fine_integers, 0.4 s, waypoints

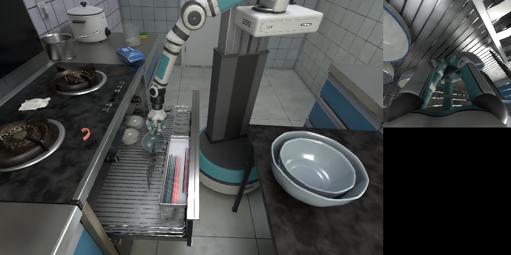R 15 -540 84, 22 -14 -97, 83 -50 26, 15, tips 0 -7 147, 11 -2 147, 10 17 147, -8 17 147, -9 -1 151. Camera 930 -634 906, -71 24 -66, 30 95 2
1530,-53976,8369,25313,14283,1812,1500,0,-742,14685,1089,-194,14744,1028,1709,14705,-849,1716,14749,-908,-115,15087

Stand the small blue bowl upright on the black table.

1705,-53376,15634,25072,13995,2069,0,0,-195,14366,541,8,14438,784,1100,14406,-711,959,14421,-109,296,14682
